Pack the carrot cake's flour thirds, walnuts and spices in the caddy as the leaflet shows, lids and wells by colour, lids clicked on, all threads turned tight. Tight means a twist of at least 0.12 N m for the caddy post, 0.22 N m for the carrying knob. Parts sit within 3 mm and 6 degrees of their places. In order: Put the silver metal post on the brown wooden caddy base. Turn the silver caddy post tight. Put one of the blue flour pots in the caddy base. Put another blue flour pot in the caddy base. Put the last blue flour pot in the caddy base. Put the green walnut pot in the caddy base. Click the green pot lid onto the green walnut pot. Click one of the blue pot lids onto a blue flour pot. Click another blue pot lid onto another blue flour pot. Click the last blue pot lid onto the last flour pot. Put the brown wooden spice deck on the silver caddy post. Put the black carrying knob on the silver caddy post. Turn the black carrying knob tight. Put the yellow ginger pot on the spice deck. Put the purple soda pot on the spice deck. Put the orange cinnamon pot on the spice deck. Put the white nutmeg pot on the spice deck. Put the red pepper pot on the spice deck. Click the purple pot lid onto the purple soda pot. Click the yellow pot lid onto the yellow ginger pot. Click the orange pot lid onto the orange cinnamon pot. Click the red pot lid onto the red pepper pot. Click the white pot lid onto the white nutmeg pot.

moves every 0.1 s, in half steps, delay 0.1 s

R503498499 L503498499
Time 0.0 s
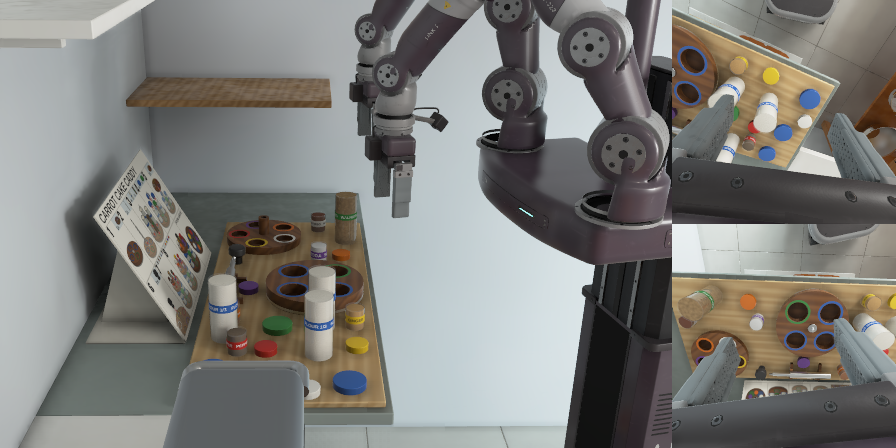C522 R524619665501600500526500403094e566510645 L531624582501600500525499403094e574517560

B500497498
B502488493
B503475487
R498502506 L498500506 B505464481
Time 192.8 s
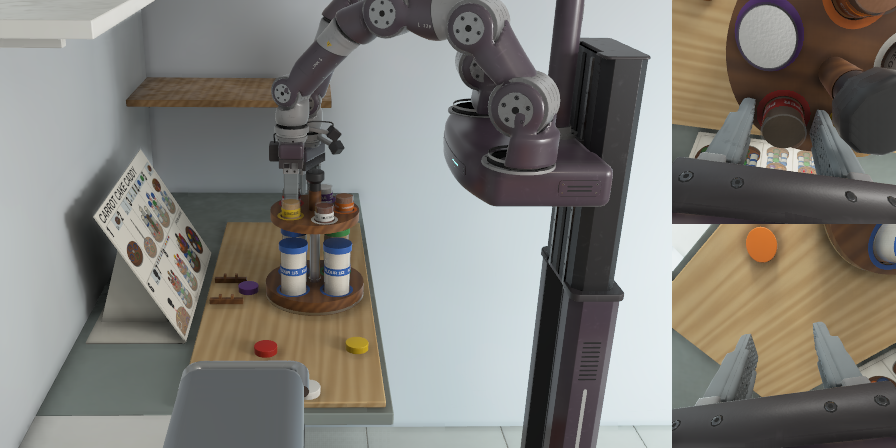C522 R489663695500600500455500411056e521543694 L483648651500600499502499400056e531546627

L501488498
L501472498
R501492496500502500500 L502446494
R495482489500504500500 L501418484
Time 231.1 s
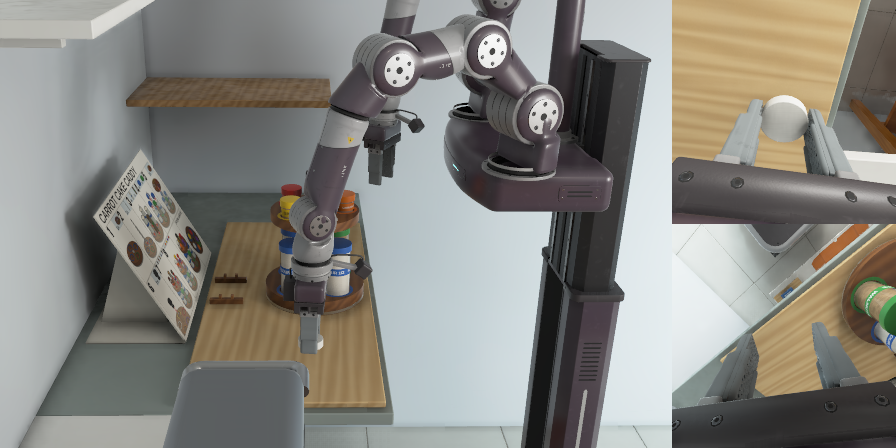C522 R532648687500600499455499411054e553524689 L496680559499600500495500400042e526560571

L507436589501516498500
L507434589501516498500
L507434589501516498500
L507436589503518499500
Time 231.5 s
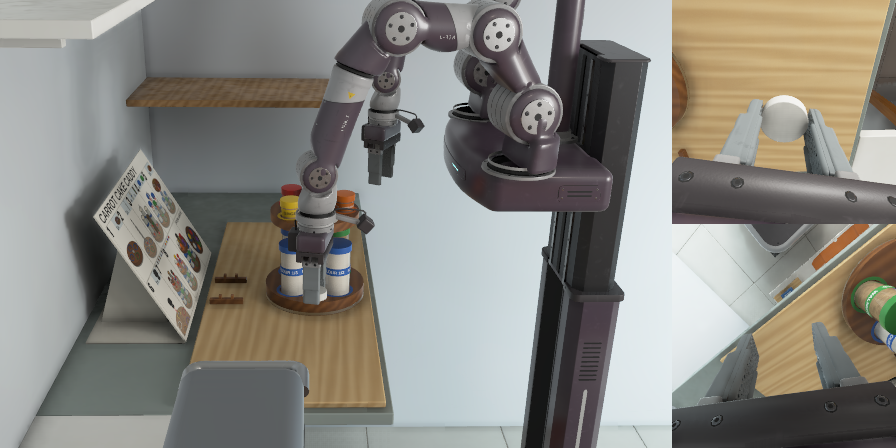C522 R531648687500600499455499411054e553524689 L498664580499600499482499402042e529546584

L507436589503518499500
L507436589501516498500
L507434589501516498500
L507434589503516499500
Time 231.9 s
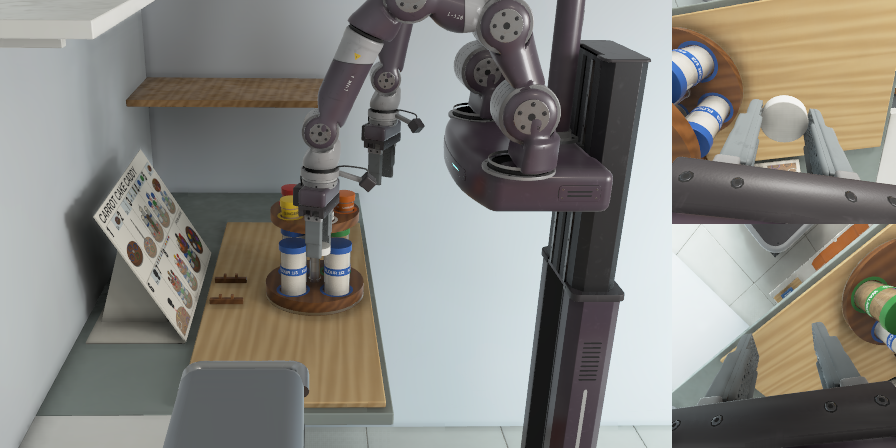C522 R532648687500600499455499411054e553524689 L499651599499600499470498405042e535535597

L507436589503516499500
L510436589501516498500
L509442588501516498500
L509454588501516498500
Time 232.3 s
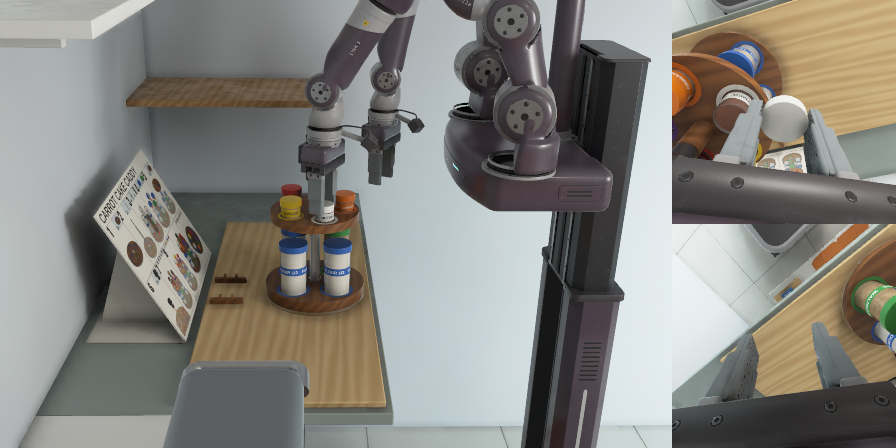C522 R532648687500600499455499411054e553524689 L500639615499600499460498408042e543527607

L508480568501514498500
L504510537
L501522513503502499500
hold
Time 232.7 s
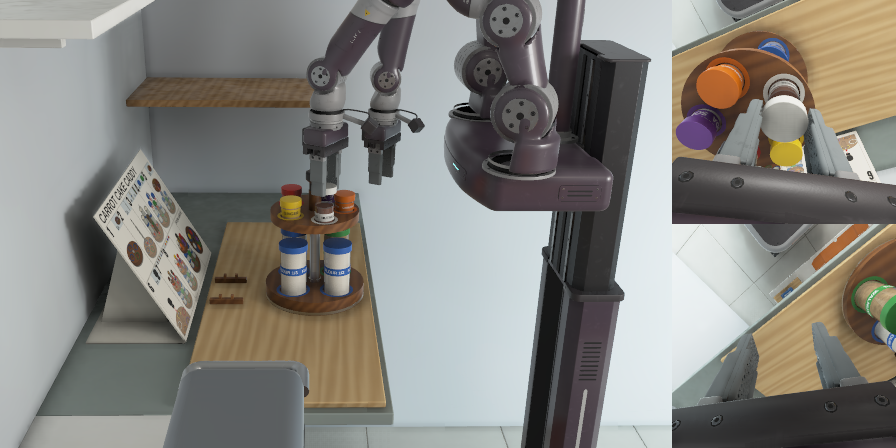C522 R532648687500600499455499411054e553524689 L501635629500600499452499412042e545525613

hold
hold
hold
hold
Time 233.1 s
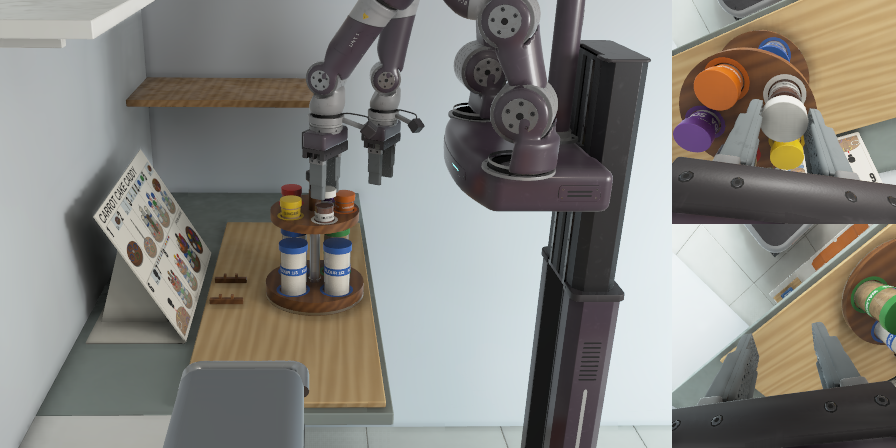C522 R532648687500600499455499411054e553524689 L501636629500600500452499412042e544526613

L501506498
L501514498
L501516498
L501516498
